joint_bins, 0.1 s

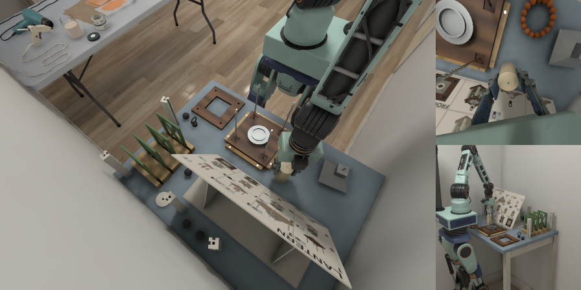R joints -45 39 -20 120 31 25 -33, 394 192 64, 0 0 -100, -55 83 0, 43. Torso joints 434. Base. Camera 692 203 698, -33 -33 -88, -63 78 -6

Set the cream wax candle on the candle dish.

126 127 126 128 129 130 127 60 128 128 128 128
